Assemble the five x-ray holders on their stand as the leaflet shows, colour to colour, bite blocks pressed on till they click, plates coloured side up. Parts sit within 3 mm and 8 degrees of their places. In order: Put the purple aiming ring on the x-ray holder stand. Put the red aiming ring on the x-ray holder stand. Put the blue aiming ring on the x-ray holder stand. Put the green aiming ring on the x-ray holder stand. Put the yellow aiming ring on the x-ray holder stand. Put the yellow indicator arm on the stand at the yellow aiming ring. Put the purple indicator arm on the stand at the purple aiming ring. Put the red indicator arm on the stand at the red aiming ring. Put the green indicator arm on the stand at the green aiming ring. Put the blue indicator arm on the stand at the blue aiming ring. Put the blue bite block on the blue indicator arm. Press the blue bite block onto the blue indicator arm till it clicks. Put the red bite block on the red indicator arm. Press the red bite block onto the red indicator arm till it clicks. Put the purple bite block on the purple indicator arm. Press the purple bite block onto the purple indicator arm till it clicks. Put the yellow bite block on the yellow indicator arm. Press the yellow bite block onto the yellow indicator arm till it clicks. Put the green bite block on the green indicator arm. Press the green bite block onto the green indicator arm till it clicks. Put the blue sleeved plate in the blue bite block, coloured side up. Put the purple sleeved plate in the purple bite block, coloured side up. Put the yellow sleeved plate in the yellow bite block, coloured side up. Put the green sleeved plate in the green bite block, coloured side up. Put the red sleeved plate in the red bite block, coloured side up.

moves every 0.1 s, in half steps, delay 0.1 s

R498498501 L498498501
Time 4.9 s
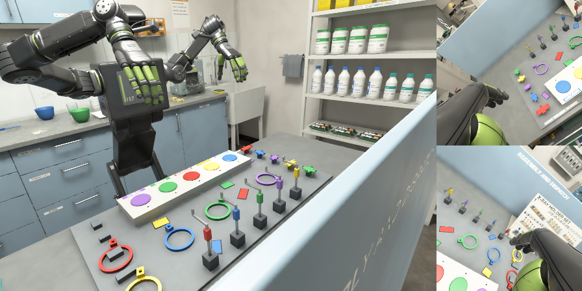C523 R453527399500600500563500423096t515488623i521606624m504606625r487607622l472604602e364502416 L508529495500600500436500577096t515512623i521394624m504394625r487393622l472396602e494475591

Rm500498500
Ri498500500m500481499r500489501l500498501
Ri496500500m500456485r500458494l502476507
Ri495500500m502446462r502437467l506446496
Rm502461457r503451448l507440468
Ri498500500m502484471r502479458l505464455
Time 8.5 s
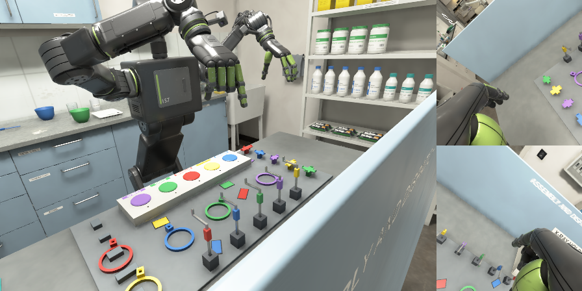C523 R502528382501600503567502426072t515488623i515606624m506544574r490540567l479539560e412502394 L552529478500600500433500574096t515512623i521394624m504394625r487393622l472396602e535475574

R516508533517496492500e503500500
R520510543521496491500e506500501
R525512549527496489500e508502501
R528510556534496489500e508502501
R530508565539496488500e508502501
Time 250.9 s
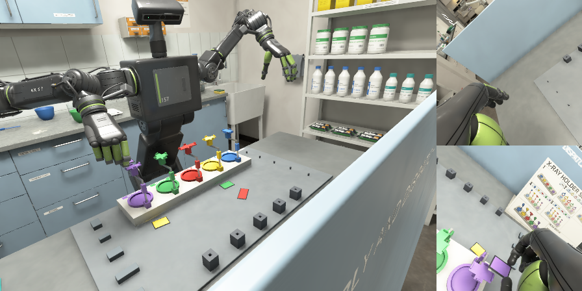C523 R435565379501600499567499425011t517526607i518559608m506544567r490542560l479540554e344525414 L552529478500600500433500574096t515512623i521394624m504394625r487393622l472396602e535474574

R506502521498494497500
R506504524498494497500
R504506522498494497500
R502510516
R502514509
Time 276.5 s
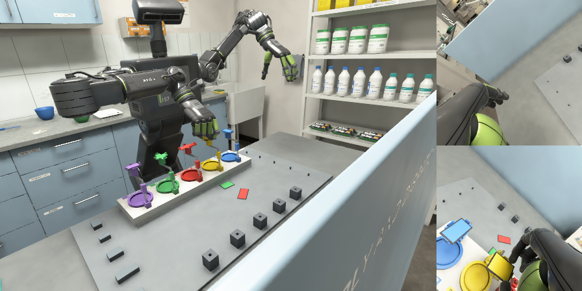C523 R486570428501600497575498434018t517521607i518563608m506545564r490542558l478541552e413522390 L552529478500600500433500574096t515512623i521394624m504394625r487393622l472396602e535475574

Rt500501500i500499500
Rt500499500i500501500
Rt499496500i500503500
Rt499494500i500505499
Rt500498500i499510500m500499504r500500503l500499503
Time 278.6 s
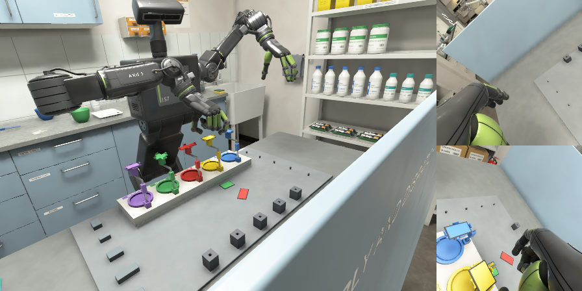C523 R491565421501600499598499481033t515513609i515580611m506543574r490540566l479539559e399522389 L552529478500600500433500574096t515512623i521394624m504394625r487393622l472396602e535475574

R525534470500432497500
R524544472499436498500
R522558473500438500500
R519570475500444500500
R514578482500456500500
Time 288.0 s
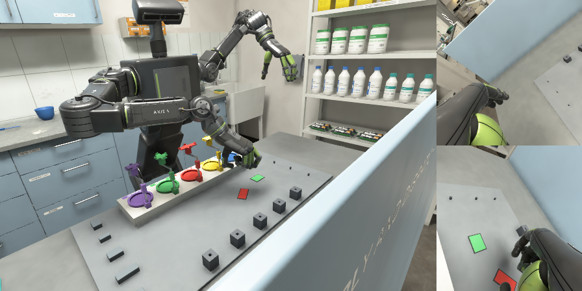C523 R513588408501600500594499466026t516519606i517575608m506544574r490541566l479539560e417536391 L552529478500600500433500574096t515512623i521394624m504394625r487393622l472396602e535475574

R538524539500568500500
R538526539500556500500
R530526532500542500500
R520520523500528500500
R510510513500514500500
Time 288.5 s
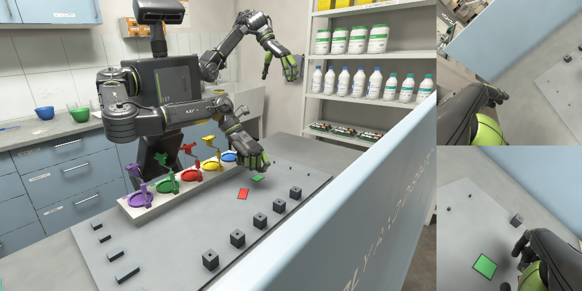C523 R522595416501600500568499427026t516519606i517575608m506544574r490541566l479539560e435543399 L552529478500600500433500574096t515512623i521394624m504394625r487393622l472396602e535475574

hold
hold
hold
R498516501501500502500
R500532503e505514506
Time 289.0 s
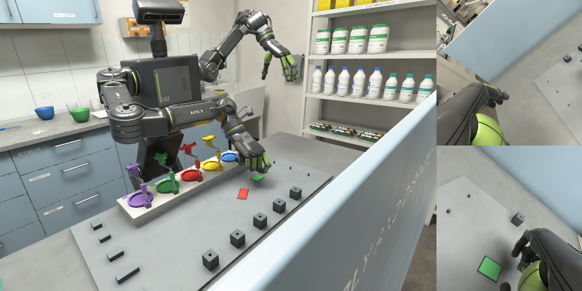C523 R522597417500600500567500426026t516519606i517575608m506544574r490541566l479539560e437544400 L552529478500600500433500574096t515512623i521394624m504394625r487393622l472396602e535475574

R500536503e504512505
R498530501
R497522500
R497514500
hold
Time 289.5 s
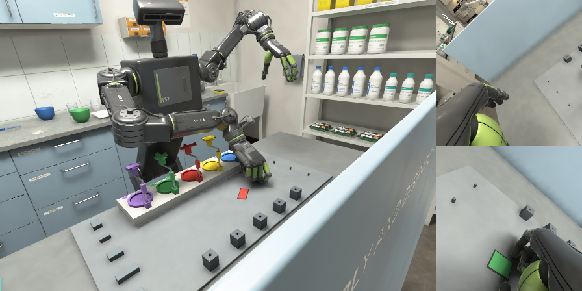C523 R523604417500600500567500426026t516519606i517575608m506544574r490541566l479539560e437547401 L552529478500600500433500574096t515512623i521394624m504394625r487393622l472396602e535475574

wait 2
Rt500505500i500495500
hold
R496500501
R496500501i500495501
hold
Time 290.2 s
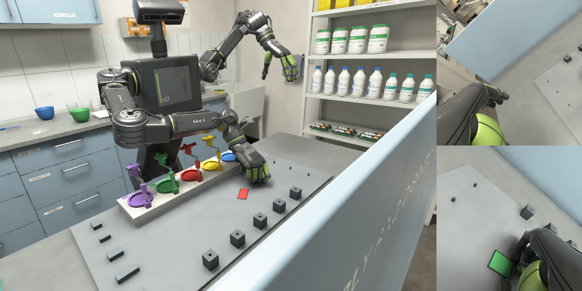C523 R523605417500600500567500426019t516523606i517571607m506544574r490541566l479539560e437547401 L552529478500600500433500574096t515512623i521394624m504394625r487393622l472396602e535475574

Rt501502500i501495500
Rt501503500i501495500
Rt501503500i501495500
Rt500499500i500499500
Rt500502499i500497499m500500499r500500499l500500499
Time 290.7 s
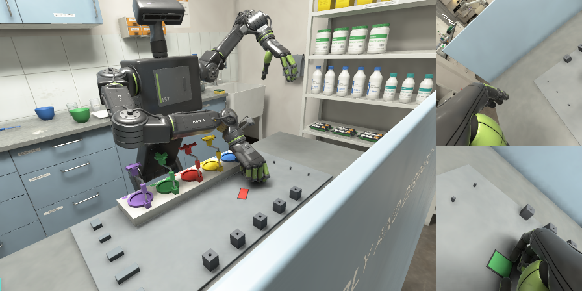C523 R523604417500600500567500426016t517524607i517566608m506544574r490541566l479539559e437547401 L552529478500600500433500574096t515512623i521394624m504394625r487393622l472396602e535475574

Rt500503498i500496498m500500497r500500497l501500497
Rt500504499
R497498500i501495499m500500497r500500497l501500497
Rm500500497r500500497
Rm500500497l500500498
Rm500500497r499500497l500500498
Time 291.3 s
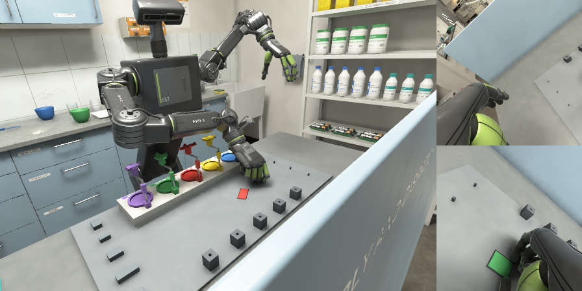C523 R523604417500600500567500426015t517525607i518567608m506544569r491540561l479539555e437547401 L552529478500600500433500574096t515512623i521394624m504394625r487393622l472396602e535475574

hold
R497498500m500500497r500501498l500501498
R497494500
R494478499500498500500
R492456499500494500500m500501499r499501499l500501499
R476438496500484500500
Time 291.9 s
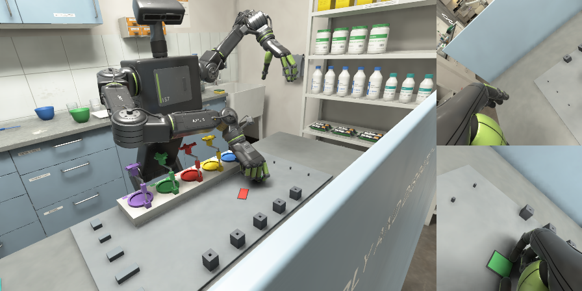C523 R522602417500600500568500426015t517525607i518567608m506544565r490541558l479540553e436545400 L552529478500600500433500574096t515512623i521394624m504394625r487393622l472396602e535475574

R456428489500468500500
R438428482500456500500e415452459
R427430478500448500500e397448461
R424438478500444500500
R423442476500444500500
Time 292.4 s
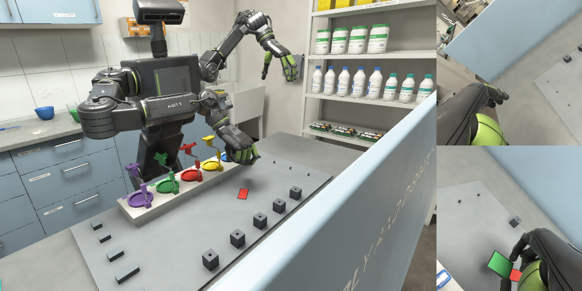C523 R508584413500600499589500455015t517525607i518567608m506545564r490542557l478541552e413533391 L552529478500600500433500574096t515512623i521394624m504394625r487393622l472396602e535475574

R422446477502442499500
R422450477502440499500
R420454476500440500500
R420456476501440502500
R420460476501440502500
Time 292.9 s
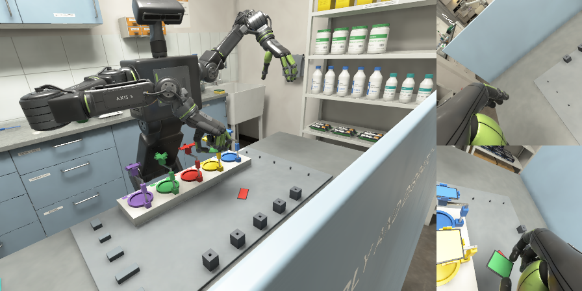C523 R488571406500600499600500508015t517525607i518567608m506545564r490542557l478541552e387527390 L552529478500600500433500574096t515512623i521394624m504394625r487393622l472396602e535475574

R420464476500440500500
R422470477503440500500
R426478479503444500500
R438490482501454502500
R456506489501466502500
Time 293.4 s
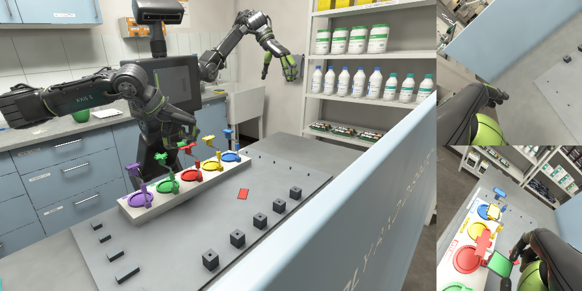C523 R467563400501600500582499557015t517525607i518567608m506545564r490542557l478541552e376528393 L552529478500600500433500574096t515512623i521394624m504394625r487393622l472396602e535475574

R474512492501480502500
hold
hold
hold
hold
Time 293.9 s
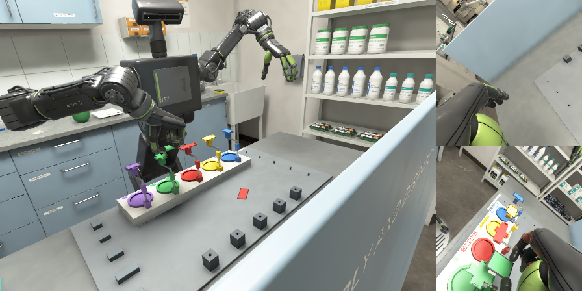C523 R463565398501600501575499566015t517525607i518567608m506545564r490542557l478541552e375528394 L552529478500600500433500574096t515512623i521394624m504394625r487393622l472396602e535475574

hold
R500498503
hold
R500498503500498500500
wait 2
R487500503499498498500
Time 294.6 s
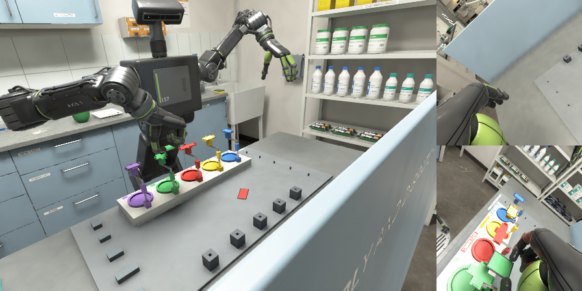C523 R463565398500600501574499567015t517525607i518567608m506545564r490542557l478541552e375528394 L552529478500600500433500574096t515512623i521394624m504394625r487393622l472396602e535475574

R477500503499498496500
R474502502501498494500
R477504503502496496500
R483506501
R488510501502498499500
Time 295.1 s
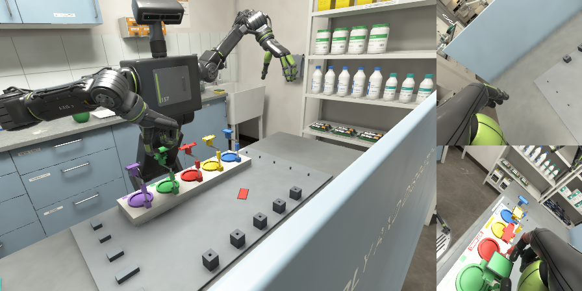C523 R458566398504600501572497569015t517525607i518567608m506545564r490542557l478541552e370529396 L552529478500600500433500574096t515512623i521394624m504394625r487393622l472396602e535475574

R494512502
R497512502
R498510501
R498508501
R498506501
